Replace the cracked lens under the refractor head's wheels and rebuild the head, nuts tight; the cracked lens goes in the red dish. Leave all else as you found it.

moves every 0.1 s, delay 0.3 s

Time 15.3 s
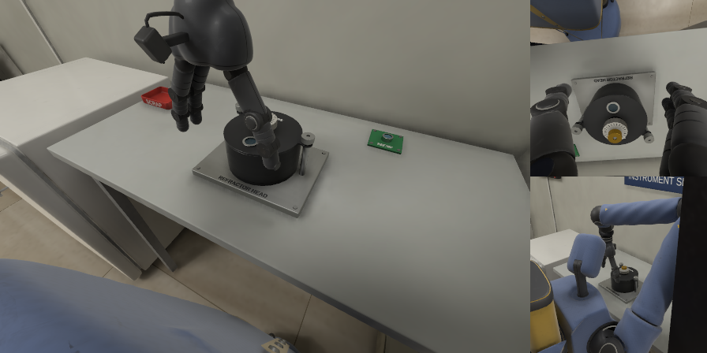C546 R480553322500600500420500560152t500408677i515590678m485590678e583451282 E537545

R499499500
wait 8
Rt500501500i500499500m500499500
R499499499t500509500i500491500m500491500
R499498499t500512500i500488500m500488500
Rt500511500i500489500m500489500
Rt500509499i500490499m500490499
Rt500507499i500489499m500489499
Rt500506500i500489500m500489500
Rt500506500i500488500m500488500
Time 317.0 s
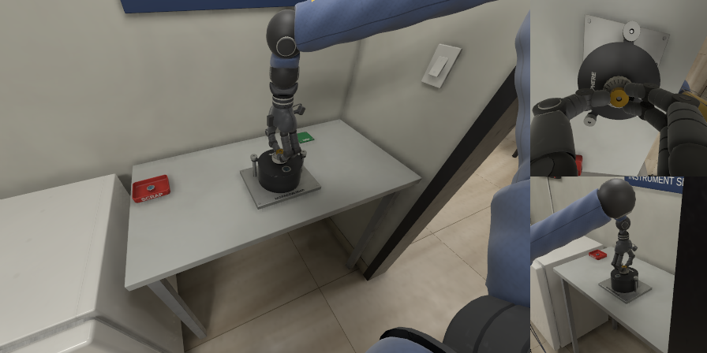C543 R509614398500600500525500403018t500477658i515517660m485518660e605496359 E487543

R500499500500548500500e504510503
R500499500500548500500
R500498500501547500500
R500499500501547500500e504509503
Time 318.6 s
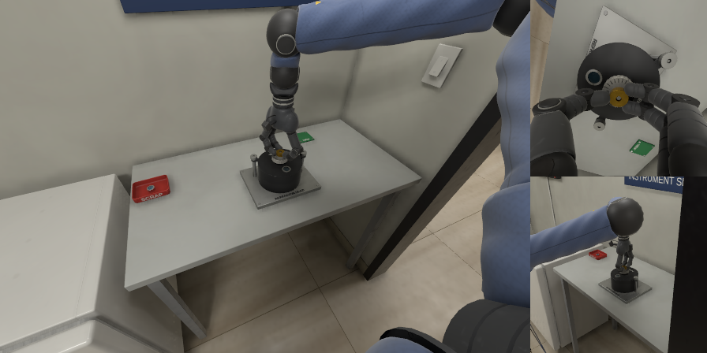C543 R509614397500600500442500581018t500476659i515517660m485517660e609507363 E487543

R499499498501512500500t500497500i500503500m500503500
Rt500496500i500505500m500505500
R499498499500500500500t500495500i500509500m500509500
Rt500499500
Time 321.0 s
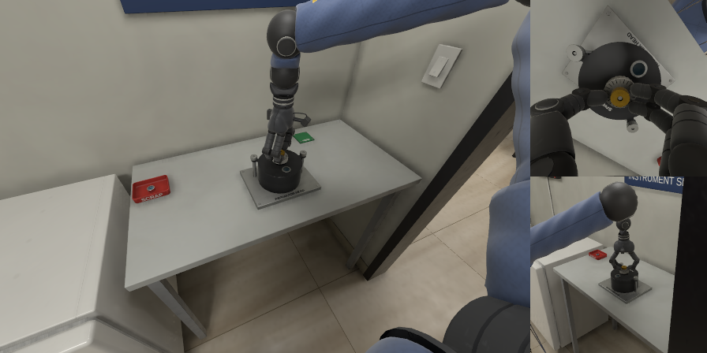C543 R509614398500600500468500405032t500472659i515527660m485527660e605497360 E487543

R499499498500453500500
R499499498500453500500
R499498499500453500500e496492497
R499498499500453500500
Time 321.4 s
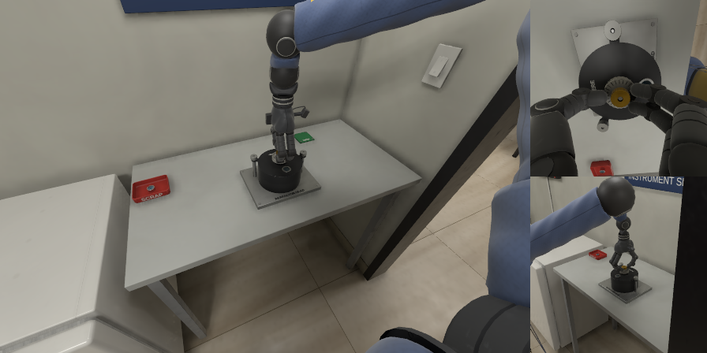C543 R509614398500600500538500408032t500472659i515527660m485527660e603492358 E487543

R499498498500452500500
R500498498500453500500e496492497
R500498499500453500500
R499498498500453500500e495492497
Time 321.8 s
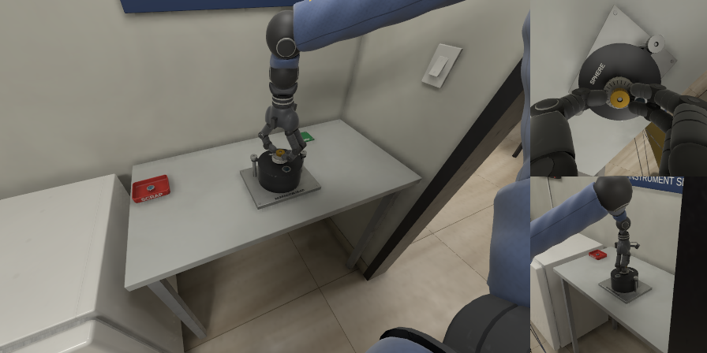C543 R509614397500600500590500456032t500472659i515527660m485527660e601488357 E487543

R499499498500453500500
R499498498500453500500t500505500i500495500m500495500e494491496
R500499498499453500500
R499498498499453500500i500494500m500495500
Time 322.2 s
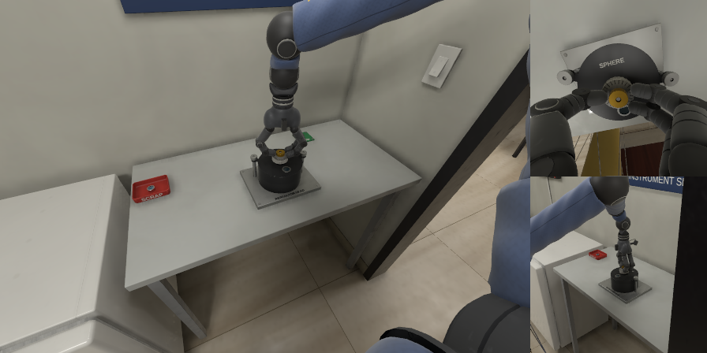C543 R508614397500600500597500526032t500472659i515527660m485527660e599484355 E487543

R500499499500452500500t500498500i500494500m500495500e494491496
R500499499500455500500i500495500m500495500
R500498499500471500500i500494500m500495500
Ri500499500m500498500
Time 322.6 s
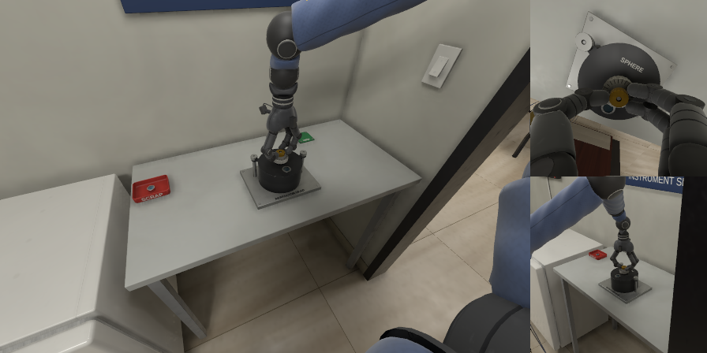C543 R509614397500600500555500583023t500475659i515520660m485521660e596479352 E487543

R500499499500498500500t500504498i500498498m500498498
R499499498500500500500t500508497i500496497m500496497
hold
Rt500507498i500494498m500495498
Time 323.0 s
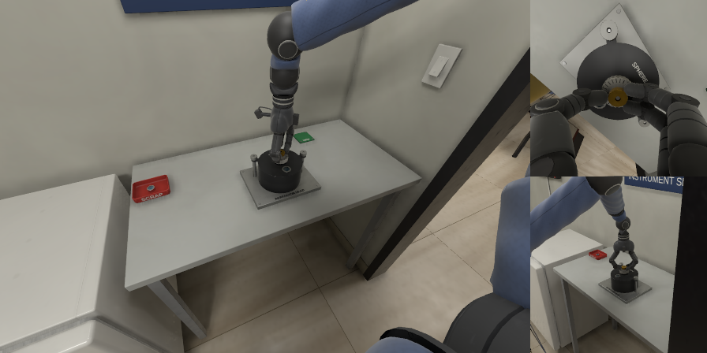C543 R509614397500600500531500595022t500473659i515517661m485518660e595477352 E487543

R499498499500509500500e508512506
R498498499500528500500e521535516
R499499499501542500500e521538517
R499499499501547500500t500507497i500493497m500494498
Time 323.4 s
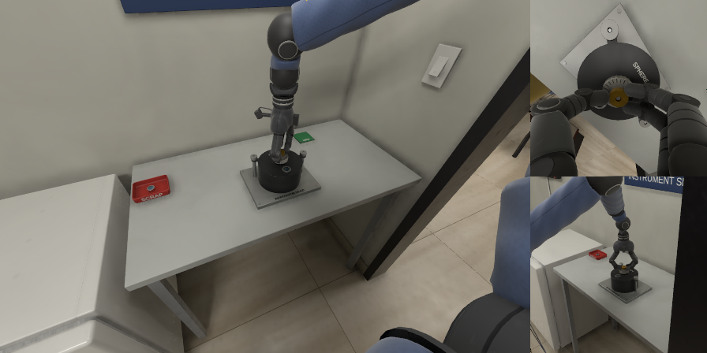C543 R509614397500600500537500593019t500476658i515517660m485518660e597479353 E487543

R498498499500548499500t500508496m500494497
R498498499500548499500t500509496i500493496
R498499500500547500500m500493497e503511504
R498498500501547500500i500492496
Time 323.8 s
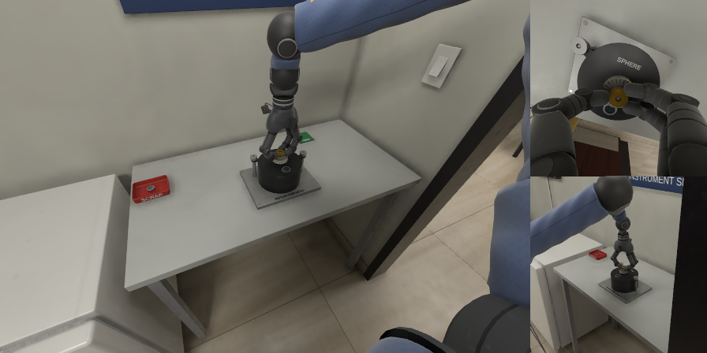C543 R509614397500600500591500542018t500476658i515517660m485517660e603491357 E487543

R499498500501547500500
R499498500500547500500e501505503
R499498500500546500500e498500501
R499498500500544500500
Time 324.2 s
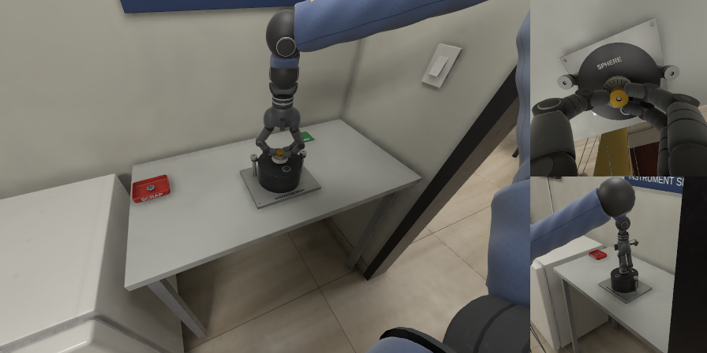C543 R509614397500600500596500472018t500476658i515517660m485517660e605495359 E487543

R499498501500544500500e503508503
R499498501501546500500
R499498500501548499500
R500498500500548500500e503509503
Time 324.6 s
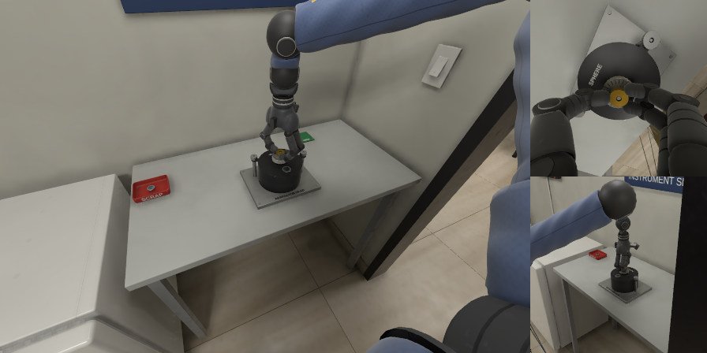C543 R509614397500600500556500417018t500477658i515517660m485518660e605496359 E487543

R500499500500547500500
R500498500501547500500
R500498500501547500500e503509503
R500499500500548500500
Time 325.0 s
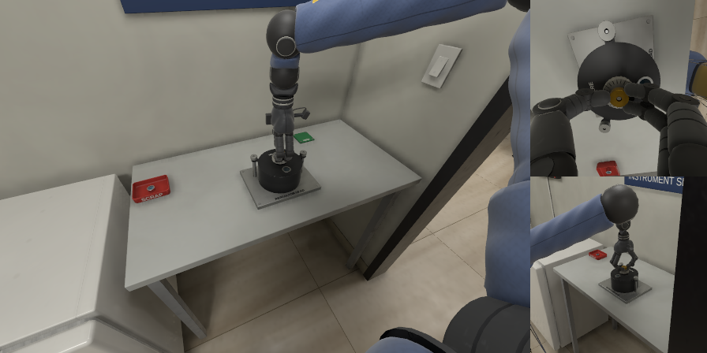C543 R509614397500600500488500401018t500477658i515517660m485517660e606500361 E487543

R500498500500548500500e502509503
R500498500500547500500
R500498499500547500500e503508502
R500498499500547500500
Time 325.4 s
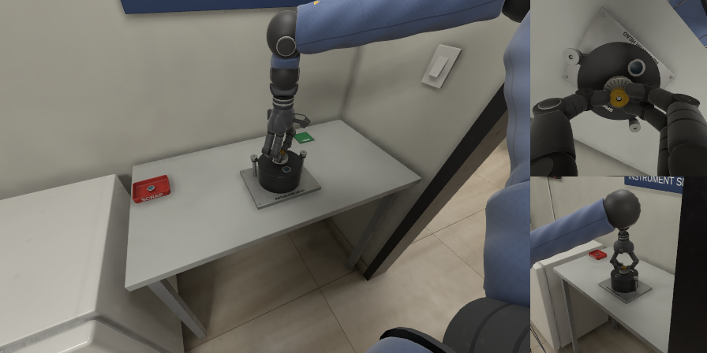C543 R509614397500600500431500427018t500477658i515517660m485517660e608503362 E487543

R500498499500547499500
R500498499500547499500e501507503
R499498499501547500500
R499498498501546500500e501499499
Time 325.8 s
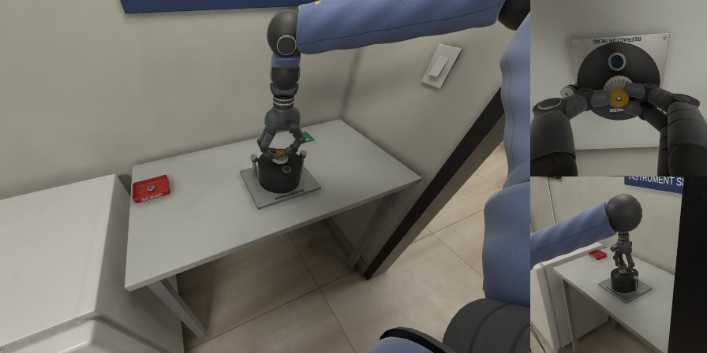C543 R509614397500600500400500499018t500477659i515517660m485517660e608506363 E487543

R500498498500546500500e498490496
R499498499500547500500
R499498499500547500500t500505498i500494498m500495498e501504501
R499498498500547500500t500501499i500499499m500499499
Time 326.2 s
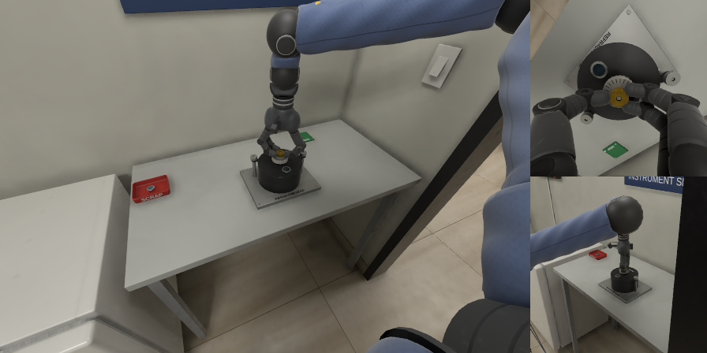C543 R509614397500600500418500557018t500477659i515517660m485517660e608505362 E487543

R499498498501545499500t500499500i500501500m500501500
R499498498501529500500t500498500i500502500m500502500
R499498498500511500500t500497500i500504500m500503500
Rt500495500i500507500m500507500
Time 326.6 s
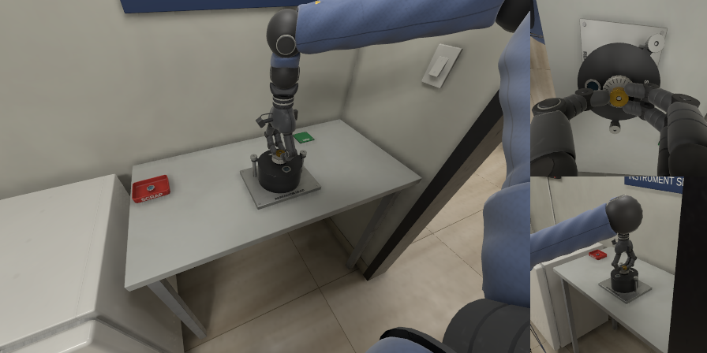C543 R509614397500600500475500597020t500475659i515518661m485518660e608507363 E487543

R499499499i500509499m500508499
Rt500499499i500506499
Rt500501500i500502500m500503500
R499498499500490500500e500497499
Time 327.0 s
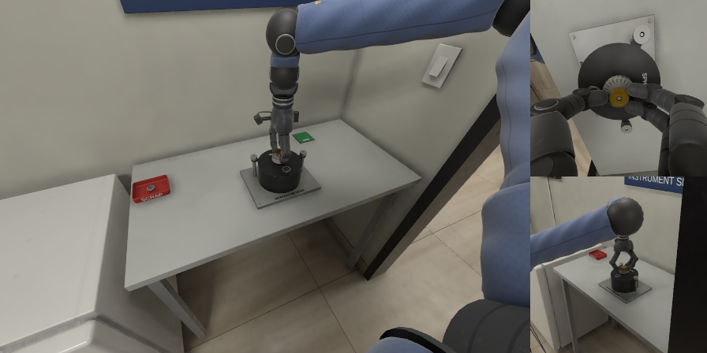C543 R509614397500600500485500599031t500471659i515525661m485524660e609508363 E487543

R500498499500472500500i500499500m500499500
R500498499500458500500m500499500e500495498
R500499499500453500500
R499499499500453500500e499495498
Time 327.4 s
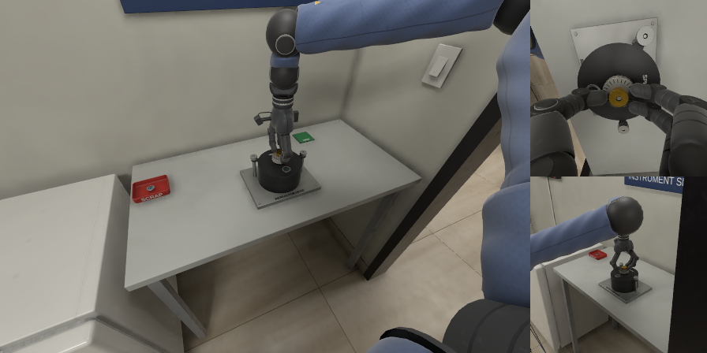C543 R509614397500600500458500591033t500472659i515527660m485527660e608507363 E487543

R499499499500453500500
R499498499500453500500e499495498
R499498499500453500500
R499498500500452500500e498494498
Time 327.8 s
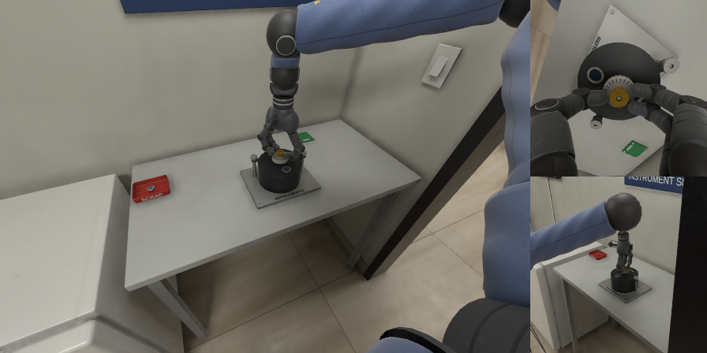C543 R509614397500600500408500540032t500472659i515527660m485527660e608504362 E487543

R500499500499453500500
R500498499499453500500e498494498
R499499499500453500500
R499498499500452500500e498493498
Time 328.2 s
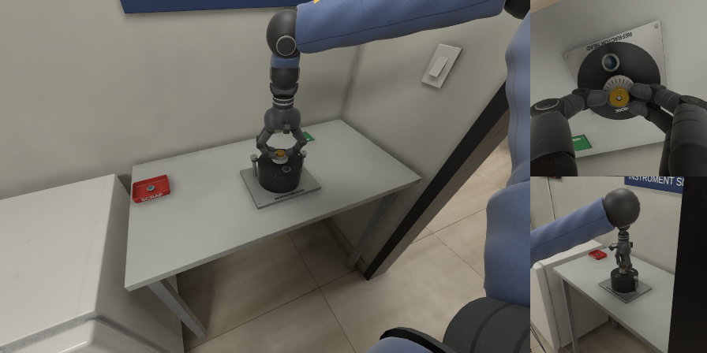C543 R509614398500600499405500470032t500472659i515527660m485527660e607501361 E487543

R499498499500453500500
R499498499500453500500e497493497
R499499499500453500500
R499498499500453500500e497493497
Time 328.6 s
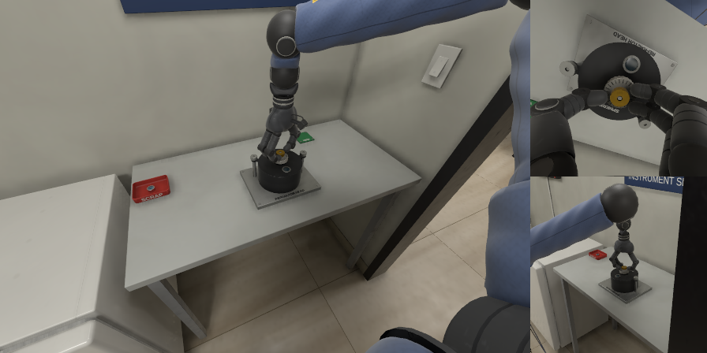C543 R509614398500600500448500414032t500472659i515527660m485527660e605497360 E487543

R499499499500453500500
R499499499500453500500e497493498
R499499499500453500500
R498497498500452500500e497492497
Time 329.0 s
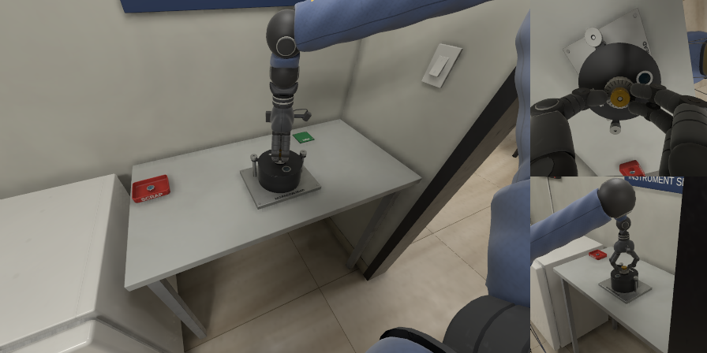C543 R509614398500600500518500402032t500472659i515527660m485527660e604493358 E487543

R499498498500453500500
R499498499500453500500e496492497
R499499499500453500500
R499498498500453500500e496492496
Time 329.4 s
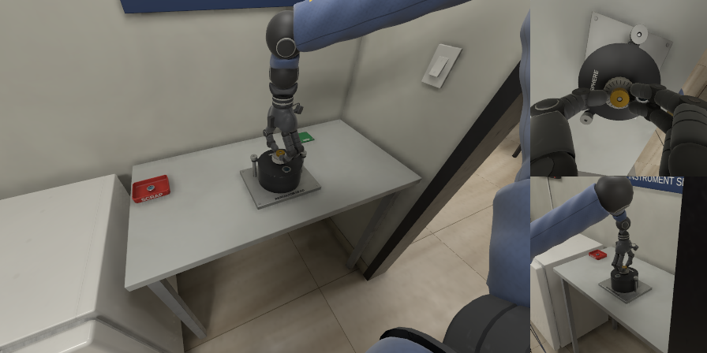C543 R509614398500600500578500438032t500472659i515527660m485527660e602489357 E487543

R499499498499453500500
R500498498499453500500e495492497
R499498499500453500500t500502500i500497500m500498500
R500498498500453500500t500505500i500495500m500495500e495491496
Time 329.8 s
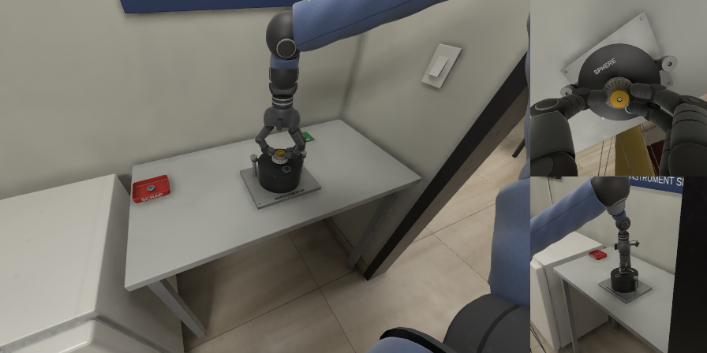C543 R509614397500600500600500505032t500472659i515527660m485527660e599485355 E487543

R500499498500453500500i500495500
R500498499500453500500t500504500i500495500m500495500
R500499499500452500500t500499499i500495500m500495500e494491496
R500499499500458500500t500498499i500495500m500495500
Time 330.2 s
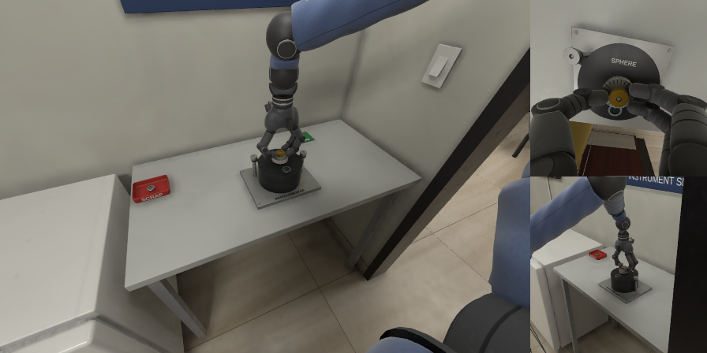C543 R509614397500600500578500563026t500475659i515523660m485523660e597480353 E487543

R500498498500477500500i500495500m500495500
R500498499500493500500i500495500m500501500
R499499499t500505498i500497498m500497498
Rt500511496i500493496m500493496
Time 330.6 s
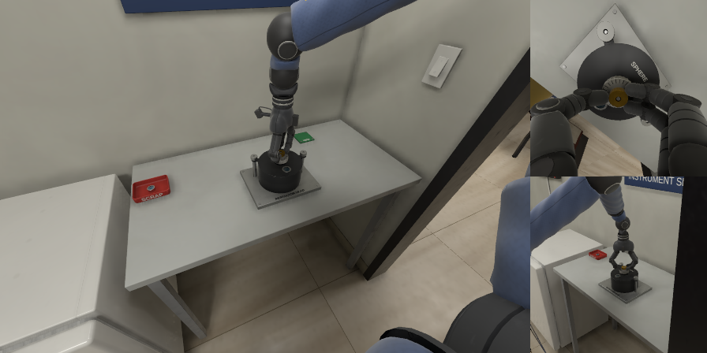C543 R509614397500600500532500595022t500473659i515518661m485518660e595477351 E487543

Rt500512495
Rt500509497
Rt500510496i500492496m500493497
R499498499t500511495i500491495m500492496
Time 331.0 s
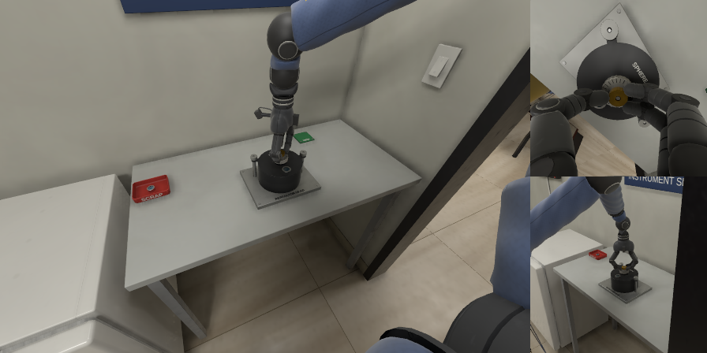C543 R509614397500600500531500595018t500476658i515517660m485517659e595477351 E487543

hold
Rt500513494i500490495m500490496
hold
R498498499500501500500i500489495
R498498499500514500500t500514493i500488494m500489495e512521510
R498498499500533500500t500516492i500487494m500488494e523540518
R498499499500544500500t500517491i500485493m500486493
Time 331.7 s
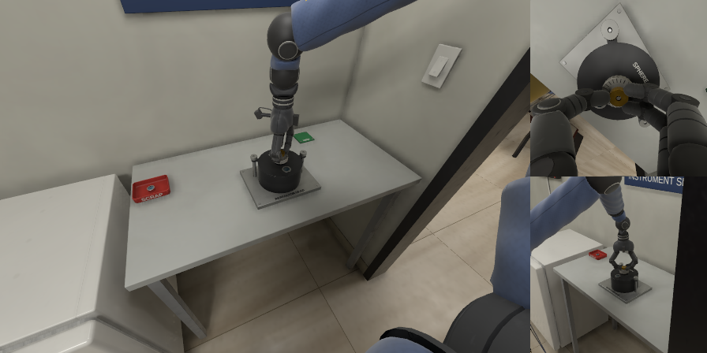C543 R509614397500600500532500595018t500476658i515516660m485517660e595477351 E487543

R498499499500548500500
R497498499500549500500i500486493
R498498499500550500500
R498498500500550499500e503510505
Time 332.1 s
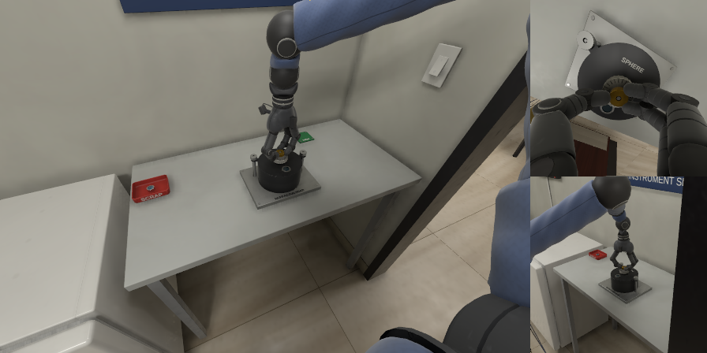C543 R508614397500600500579500561017t500477658i515516660m485516660e601488356 E487543

R498498500500549499500
R498498500501549500500
R498498500501547500500e504509504
R499498500500546500500e499500501
